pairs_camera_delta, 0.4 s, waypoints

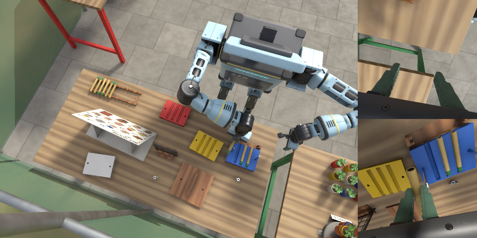R 304 119 1373, -6 49 87, 86 47 -20, 14. L 619 140 1443, 2 34 94, 34 -89 31, 62. Base. Camera 1540, -3 -33 -94

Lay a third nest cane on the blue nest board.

R: position x=+47 y=+37 z=+41 rotation rx=+0.1 ry=-3.4 rz=-8.8 grip=-14 | L: position x=+0 y=+0 z=+0 rotation rx=+0.1 ry=+0.0 rz=+0.0 | base forward=+0 left=+0 turn_left=+0.0
